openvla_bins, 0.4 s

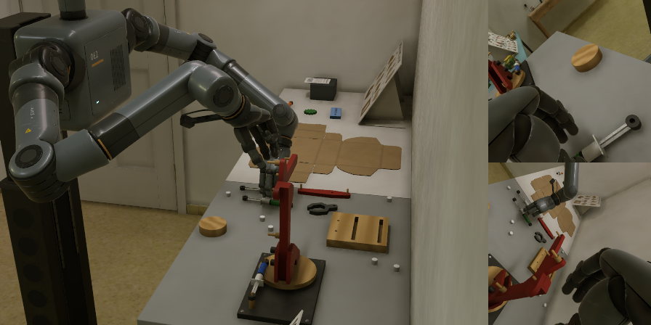R 44 -10 1311, 42 86 27, 32 -42 85, 38, tips 17 20 124, 26 74 125, 6 74 125, -13 40 66. L 78 85 1914, 1 92 40, 35 -38 86, 27, tips 17 -25 123, 25 -68 125, 6 -69 125, -13 -40 67. Base. Camera 907, -1 -91 -41

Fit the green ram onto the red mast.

128 128 128 128 128 128 101 128 128 128 128 128 128 128 128 128 128 128 128 128 129 129 128 129 128 72 128 128 128 128 128 128 128 128 128 128 128 128 128 128 128
